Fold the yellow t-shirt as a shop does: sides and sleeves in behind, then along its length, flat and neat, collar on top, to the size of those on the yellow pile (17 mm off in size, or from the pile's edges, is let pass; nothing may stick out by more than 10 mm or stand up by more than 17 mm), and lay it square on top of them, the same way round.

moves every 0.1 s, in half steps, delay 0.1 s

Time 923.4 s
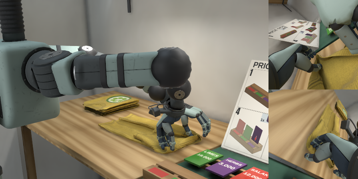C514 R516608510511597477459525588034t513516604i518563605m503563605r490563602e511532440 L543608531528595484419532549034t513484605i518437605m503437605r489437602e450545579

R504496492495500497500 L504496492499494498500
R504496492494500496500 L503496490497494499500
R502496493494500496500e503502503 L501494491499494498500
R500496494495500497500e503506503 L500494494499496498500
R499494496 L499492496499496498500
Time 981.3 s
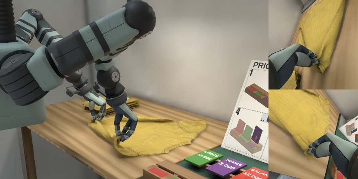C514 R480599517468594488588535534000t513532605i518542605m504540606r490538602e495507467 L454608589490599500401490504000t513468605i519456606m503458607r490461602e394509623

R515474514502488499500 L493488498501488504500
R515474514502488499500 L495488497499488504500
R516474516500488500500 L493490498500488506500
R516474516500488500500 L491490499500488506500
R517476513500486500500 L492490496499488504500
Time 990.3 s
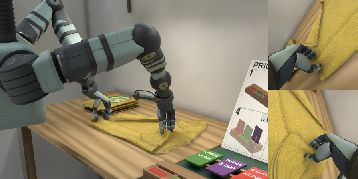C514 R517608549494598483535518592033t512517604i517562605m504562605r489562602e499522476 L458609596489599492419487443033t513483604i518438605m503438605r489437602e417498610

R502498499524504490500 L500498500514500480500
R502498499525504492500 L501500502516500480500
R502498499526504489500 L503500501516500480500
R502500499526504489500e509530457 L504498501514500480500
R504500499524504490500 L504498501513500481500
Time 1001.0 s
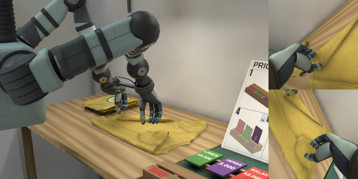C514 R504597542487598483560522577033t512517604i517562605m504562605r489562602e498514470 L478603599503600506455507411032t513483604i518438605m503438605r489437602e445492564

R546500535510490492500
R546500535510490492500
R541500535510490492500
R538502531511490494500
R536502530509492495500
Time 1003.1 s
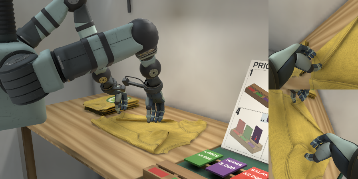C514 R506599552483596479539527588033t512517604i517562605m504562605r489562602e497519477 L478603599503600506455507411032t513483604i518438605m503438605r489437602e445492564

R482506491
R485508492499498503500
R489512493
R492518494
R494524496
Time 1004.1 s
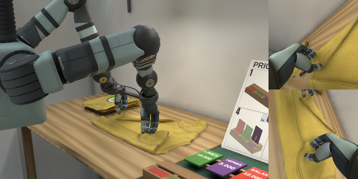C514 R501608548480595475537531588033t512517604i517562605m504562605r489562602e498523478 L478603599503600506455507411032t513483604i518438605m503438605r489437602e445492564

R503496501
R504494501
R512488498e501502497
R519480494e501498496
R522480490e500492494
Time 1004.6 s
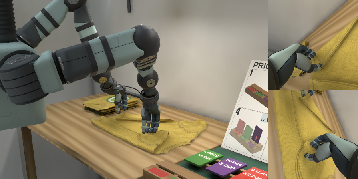C514 R502607549480595475537531588033t512517604i517561605m504562605r489562602e498523478 L478602599503600506455507411032t513483604i518438605m503438605r489437602e445492564

R522484490e501496496
R521496489
R520508489
R518516490
R516518490
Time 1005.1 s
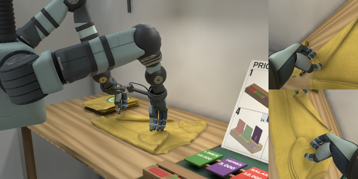C514 R508605546480595475537531588033t512517604i517561605m504562605r489562602e499522475 L478602599503600506455507411032t513483604i518438605m503438605r489437602e445492564

R510514492
R506506498
R503500501
R501498502
R501494502
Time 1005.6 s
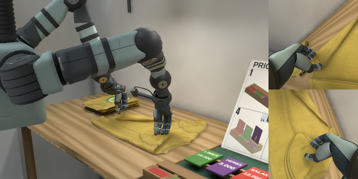C514 R511608545480595475537531588032t512517604i517561605m504562605r489562602e499524475 L478602599503600506455507411032t513483604i518438605m503438605r489437602e445492564

R501486504
R502478506501500497500
R504474507503500497500
R506474506504500499500
R508478506504500499500
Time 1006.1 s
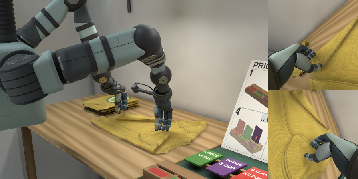C514 R513605547481595476537529588032t512517604i517561605m504562605r489562602e499522475 L478603599503600506455507411032t513483604i518438605m503438605r489437602e445492564

R509482508505500496500
R510486511505500496500
R513488514505500496500
R518488517504500494500
R521490518506498494500
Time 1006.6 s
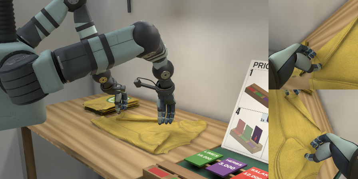C514 R516600550483597480538525589032t512517604i517561605m504562605r489562602e498520476 L478602599503600506455507411032t513483604i518438605m503438605r489437602e445492564

R523490520508498493500
R527492523508500491500
R530492526507500489500
R530494528509498489500
R530496526509498489500
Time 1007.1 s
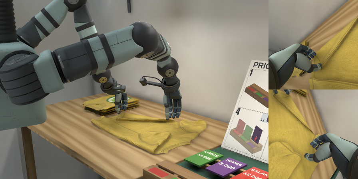C514 R524598556491599486538516591032t512517604i517561605m504562605r489562602e497521479 L478602599503600506455507411032t513483604i518438605m503438605r489437602e445492564

R518498515
hold
hold
hold
R509498508504500499500 L498500501
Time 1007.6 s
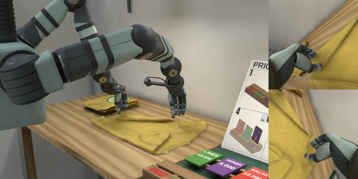C514 R528598560496599490538511592032t512517604i517561605m504562605r489562602e497522482 L478603599503600506455507411032t513483604i518438605m503438605r489437602e445492564

R522500514506500498500 L498502501
R529502518505500496500
R532502521505500496500 L499502498
R533504523508500497500 L497504499
R535506522508500497500 L497504499
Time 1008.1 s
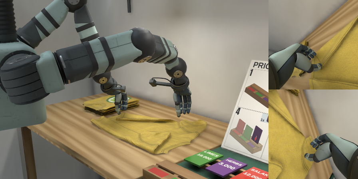C514 R535598564498600494538506592032t512517604i517561605m504562605r489562602e496525486 L478603600503600506455507411032t513483604i518438605m503438605r489437602e445492564

R532506521507502496500 L497504499
R530508519507500496500 L499504498
R525510517506500498500
R523512513506500498500 L497502499
R518514511505500496500 L497504499
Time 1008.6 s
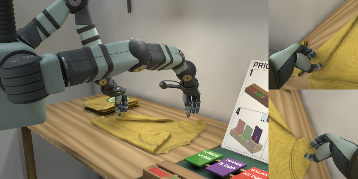C514 R544601571500600500539500592032t512517604i517561605m504562605r489562602e492534495 L478604599503600506455507411032t513483604i518438605m503438605r489437602e446493564

R518516509505502496500 L497504499
R516518505e467560541 L499504498
R510514505504500499500e470560531 L500504500
R504506507503500497500e489538506
R499506503e505520490 L497500499
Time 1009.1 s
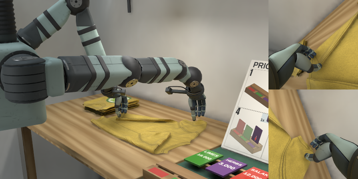C514 R550605574502600504539496592032t512517604i517561605m504562605r489562602e485547504 L478606600503600506455507411032t513483604i518438605m503438605r489437602e447494564

R494508494e509508490
R493504492503500501500e507504496
Re504504499
R494498496500500500500
hold
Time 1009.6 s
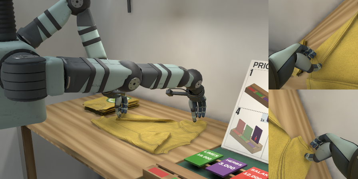C514 R550607575502600505539495592032t512517604i517561605m504562605r489562602e486549502 L478606600503600506455507411032t513483604i518438605m503438605r489437602e448494564

hold
hold
hold
R496496493e508492497
Re509486495
hold
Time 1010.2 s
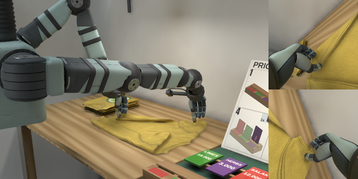C514 R550607575502600505539495592032t512517604i517561605m504562605r489562602e486548502 L478606600503600506455507411032t513483604i518438605m503438605r489437602e447495564

L499498498
hold
hold
R495498491 L501498496 B500500501
R499498484 L504498492500502500500 B501500504
R502496474500504500500 L508498487500504500500 B502500508
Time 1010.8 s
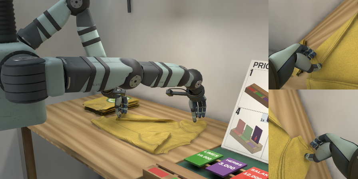C514 R550607574502600505539495592032t512517604i517561605m504562605r489562602e488546501 L478606599503600506455507411032t513483604i518438605m503438605r489437602e447495564

R504498467500506500500 L513500481500506500500 B502500512
R507496459500506500500 L516500478500506500500 B502500515
R507496453500506500500 L516498473500506500500 B503500518
R511496450500508500500 L518498471500508500500 B504501520
R512498449500510500500 L521498470502508499500 B504501521
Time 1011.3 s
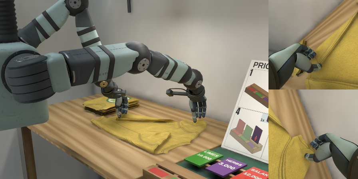C514 R550607573502600505539495592032t512517604i517561605m504562605r489562602e494534499 L478606599503600506455507411032t513483604i518438605m503438605r489437602e446495564

R512500449500508500500 L520500472500508500500 B504500520
R509498453500508500500 L518498473500508500500 B503500519
R509498457500508500500 L516498473500508500500 B503500517
R507498464500506500500 L511498477500506500500 B502500514
R506498475 L508498485499504498500 B502500511
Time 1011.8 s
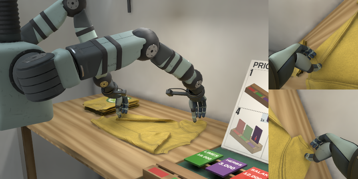C514 R550607573502600505539495592032t512517604i517561605m504562605r489562602e500525500 L478606599503600506455507411032t513483604i518438605m503438605r489437602e444496564

R503498484500502500500 L506498492 B501501507
hold
L497500499
hold
hold
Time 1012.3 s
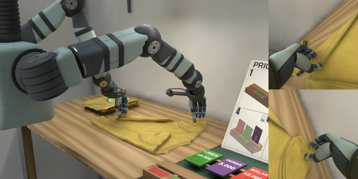C514 R550607574502600505539495592032t512517604i517561605m504562605r489562602e501524500 L478606599504600506455507411032t513483604i518438605m503438605r489437602e443496564

hold
hold
R496502501 L496502499
R496506506498500501500 L494506496498500501500e502506518
R496512506 L494508496e503510527
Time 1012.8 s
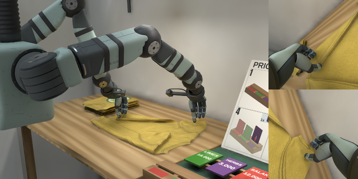C514 R550607574502600505539495592032t512517604i517561605m504562605r489562602e501524500 L478607599503600506455507411032t513483604i518438605m503438605r489437602e443496564

R497514505498500501500 L496510499499500503500e502512525
R499512503498500501500 L497512497e503512522
R497512499496500501500 L497510497498500501500e503512522
R497508499 L497508499e502510525
R497508499 L498506501498500501500e501510523
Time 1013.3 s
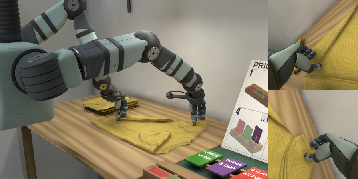C514 R550611575500600502539498592032t512517604i517561605m504562605r489562602e500528503 L477610598502600504455505411032t513483604i518438605m503438605r489437602e443498570

hold
L497500499
Rt500501500
hold
Rt500503500r500497500
Rt501507499i500497500m500498500r500495500
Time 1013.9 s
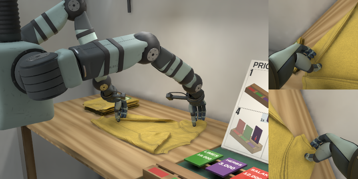C514 R550612575501600502539498592032t513517604i517561605m504562605r489562602e500529503 L477610598502600503455504411032t513483604i518438605m503438605r489437602e443499573

Rt501509499i500496500 L498500501
Rm500498500r500497500
Rt500504500m500498500r500497500 L498500501
Rt500501500m500498500r500497500
Rt499499500r500497500
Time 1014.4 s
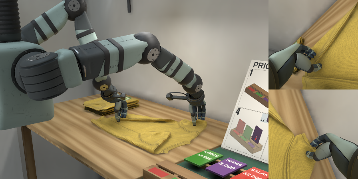C514 R550612575501600502539498592022t513524604i517558605m504560605r489557602e500529503 L477611598501600503455504411032t513483604i518438605m503438605r489437602e443499573

Rr500497500
Rm500499500
R497500497t501510498i500494499m500496499 L498500501t500497500i500504500m500504500r500504500
R496500495t502522492i500487496m500493498 L501498502t500496500m500505500
R496498495t504533484i500480493m500489496 L501498504i500505500r500504500
R497498497i500483493m500490496r500498500 L501498504t500497500i500505500m500505500r500504500
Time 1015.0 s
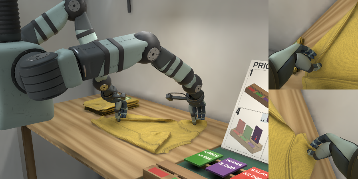C514 R549612574500600502539498592003t514536600i517550603m504553604r489553602e500529503 L477611599501600503455504411026t513480604i518441605m503441605r489441602e443499573

R496498495t503520489m500492498r500497500 L499500504t500497500i500504500m500505500r500504500
Ri499484493m500494498r500496500 Li500505500m500505500r500504500
R496496495t503517490i498483493m500493498 L501498502t500497500i500505500m500505500r500504500
R496496493t503518490i497482493m501492498r500497500 L501498504t499497500i500505500m500505500r500504500
R496498493t502518489i496481492r500497500 L501498504t499497500i500505500m500505500r500504500
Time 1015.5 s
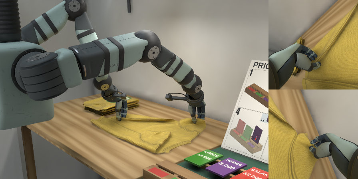C514 R549612574501600502539498592000t515542598i520550604m503549603r489549602e501528502 L478611600501600503455504411015t513476604i518448605m503448605r489446602e443499574

R496498495t503519489i498480492m501492497r500497500 L501500502t500497500i500505500m500505500r500504500
R496498495t504520488i500479491m500491496 L501500502t500496500i500505500m500505500r500504500
R496498495m500490496r500498500 L499498504i500505500m500505500r500504500
R496498495t504521487i499478490r500498500 L499498504t500496501i500506500m500505500r500505500
R496498495 L501498504t500496500i500506499m500506500r500505500
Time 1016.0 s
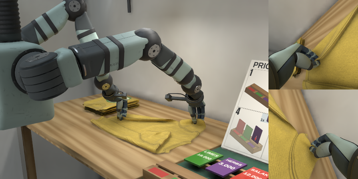C514 R548612572501600502539498592000t513542599i516550605m503548604r489545602e501526501 L478611601501600503455504411004t513472604i518455606m503455606r489452602e443500575

R496500495 Lt500495500i500506499m500506500r500505500
R496500495t504522486i499477489m501489495r500499500 L499500503t500493499i500505498r500505500
Ri498477489r500499500 L499500503m500504499r500505500
R497498497 Lt501484495i499507497m501506497r500505500
Rr500499500 Lt503470487i498515493m501510495
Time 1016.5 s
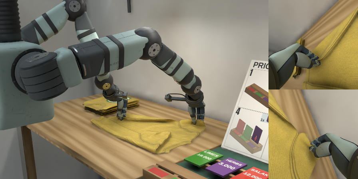C514 R548612572501600502539498592000t514542600i518550605m503548605r489544602e501526501 L479611602501600503455504411000t513472606i518459605m503460606r489460602e443500575

Lt506458476i496522488m502513492
Lt506458476i497523487
hold
Lm502513492
hold
Lt506459475
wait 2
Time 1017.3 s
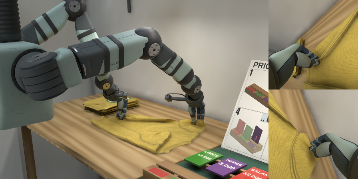C514 R548612571501600502539498592000t514542600i518550605m504548605r489543602e501525501 L479611602501600503455504411000t512469605i518459605m503461606r489462602e443500575

Lt506460476
R496500501
R497500503
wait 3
R497494499 L498496501
R497490499500502500500 L498492501
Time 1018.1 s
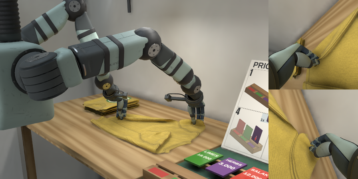C514 R548612572501600502539498592000t514542600i518550605m504548605r489543602e501526501 L479611602501600503455504411000t512469605i518459605m503461606r489462602e443500575

R497486499 L499492503500502500500
R495484497502504499500 L499490503500504500500
R495482497501506497500 L499490503
R495482497501506497500 L501490502500502500500
R493480498502504499500 L501490504500504500500
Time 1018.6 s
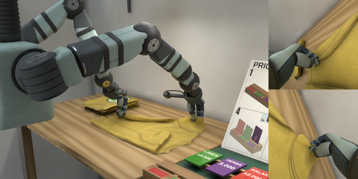C514 R548608572502600503542497591000t514542600i518550605m504548605r489543602e501522500 L479609603501600503453504412000t512469605i518459605m503461606r489462602e442498576

R492482496502506499500 L502488506500506500500
R492480496504506499500 L502488506
R490478495504506499500 L502490506499504498500
R490476495504508499500 L502490506499506498500
R489478493503508497500 L503488508500508500500
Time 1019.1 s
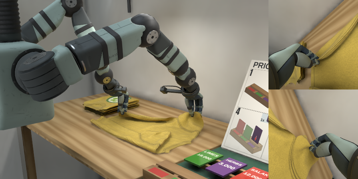C514 R546603571503600505547494588000t514542600i518550605m504548605r489543602e500517499 L480606604502600503449504414000t512469605i518459605m503461606r489462602e440496577

R489476491503510497500 L503488509500508500500
R486474490504510499500 L504490511500508500500
R481474487504510499500 L505490515500508500500
R480474486503512497500 L508488516500510500500
R478474484503514497500 L510488516502510499500
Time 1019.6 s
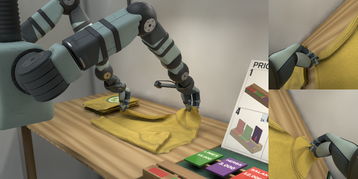C514 R542597569505600508555490583000t514542600i518550605m504548605r489543602e498508496 L482603608502600503443503418000t512469605i518459605m503461606r489462602e437494580

R475474483503514497500 L510490516502510499500
R475476481503512497500 L510494516500510500500
R475480483503512497500 L508496516500510500500
R475484481503514497500 L508496516500510500500
R473486482503514497500 L510496516500510500500
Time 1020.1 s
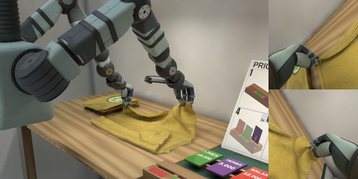C514 R537591564510599511565486575000t514542600i518550605m504548605r489543602e494500492 L485602612502600503435504424000t512469605i518459605m503461606r489462602e434493584

R473486482505512496500 L507498515501510497500
R472486480505512496500 L507498515501510497500
R472490480503514497500 L506498511502510499500
R472492480503514497500 L503498508502508499500
R472498480503514497500 L497500505501506497500
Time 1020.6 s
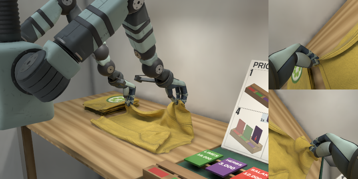C514 R529588559514598513573481565000t514542600i518550605m504548605r489543602e490493491 L487601616503600504428505431000t512469605i518459605m503461606r489462602e433494588

R473502482503514495500 L494500502501506497500
R473506482503516495500 L493500498
R473508482504516494500 L490500497500504500500
R473510482504516494500 L487502494500504500500
R473512482503516495500 L487502494502504499500
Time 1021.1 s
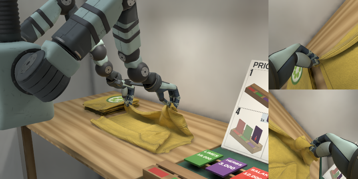C514 R523589554521597514581475554000t514542600i518550605m504548605r489543602e486491495 L486602617505600504425506434000t512469605i518459605m503461606r489462602e431494590

R475514483503514495500 L487502494
R478514484503514497500 L489502493
R478514484503512497500 L490502495499502498500
R480516486501512496500 L492502494
R483514487501510496500 L490504495502502499500
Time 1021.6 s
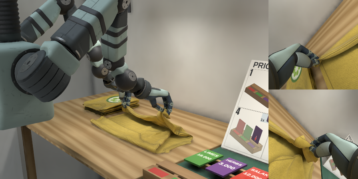C514 R517593550527595513586470542000t514542600i518550605m504548605r489543602e481493504 L483603615506600504424507436000t512469605i518459605m503461606r489462602e431493591

R484514489501510497500e496522525 L492504494
R484516489501510497500e501526523 L494506494
R485516488501508497500e501528523 L494506494501500497500
R486518490501508497500e503528520 L492506494
R487516492501508497500e503528520 L492506494
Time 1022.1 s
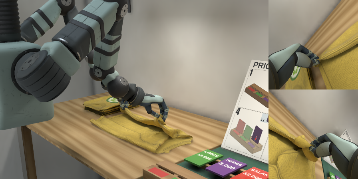C514 R513597548530595512588467535000t514543600i518550605m504548605r489543602e479499511 L481605614507600506423509436000t512469605i518459605m503461606r489462602e431494591

R489516491501506497500e500526519 L494504494502502499500
R490516491501506497500 L494504494
R490514491501506497500 L494506494
R491512492501504497500 L494506494
R492514494499504498500 L494504496501500497500
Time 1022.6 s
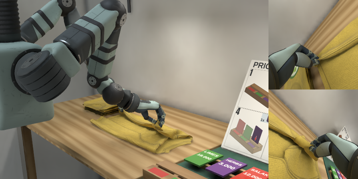C514 R511602546533594511589465529000t514543600i518550605m504548605r489543602e478505517 L480606613507600506423509437000t512469605i518459605m503461606r489462602e432495591

R494512494 L496502495
R496506495 L497500497
hold
hold
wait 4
L501498496
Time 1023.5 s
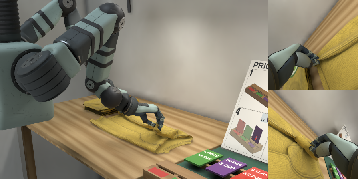C514 R510604545534594510589465528000t514543600i518550605m504548605r489543602e477508520 L479607613508599507423511437000t512469605i518459605m503461606r489462602e432496591

hold
L499498498
hold
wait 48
R497500497502502499500 L497500497
R494502496
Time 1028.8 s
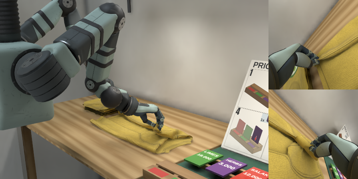C514 R510604545534594510589465528000t514543600i518550605m504548605r489543602e477508520 L479607613508599507423511437000t512469605i518459605m503461606r489462602e432496591

R493502492 L496500495
R493502492499502498500 L494500496501500497500
R493502492 L494502496
R493502492 L494502496502500499500
R492502490502502499500e503510503 L494502496502500499500
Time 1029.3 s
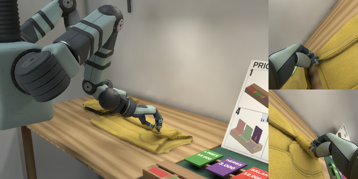C514 R508605544535593510589464527000t514543600i518550605m504548605r489543602e475510521 L478608612509599507423512437000t512469605i518459605m503461606r489462602e432496591

R490502491e509514501 L494502496
R491502492500502500500 L494500496501500497500
R493502492499502498500 L494500496
R493500492e503510501 L494502496
R496500493500502500500e509510497 L495500497502500499500
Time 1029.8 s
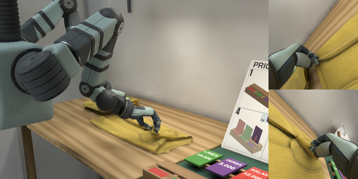C514 R507605542536593510589463525000t514543600i518550605m504548605r489543602e475512523 L477608612510599508423513437000t512469605i518459605m503461606r489462602e433497591

Re509508497 L499498496
R499500496
hold
hold
hold
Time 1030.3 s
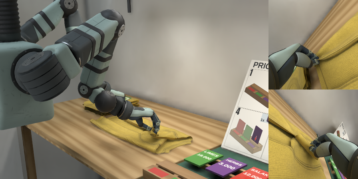C514 R506606541536593509590463524000t514543600i518550605m504548605r489543602e476513522 L477609611511599509423514438000t512469605i518459605m503461606r489462602e434497591

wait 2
R497498497501498502500t503516491i498481492m500492496r500502500e499492496 Lt505467482i498518490m501508494r500496501
R497498497499496504500t500498500i499495497m500502498r500510501e500488494 L497498497t502487494i499501498m500494498r499487502
R495498497498496507500t498479505i498508500m500512500r500515500e510488486 Lt501509499i500485500m500483499r500480501
R497498497498496507500t497474505i497512500m500514501r500517500 L496498495498500501500t501515500i500482500m499482500r500478500
R496500495498496507500t498473504i497514500m500514501r500511499 L496500495t501519500i500480499m499484499r501486499
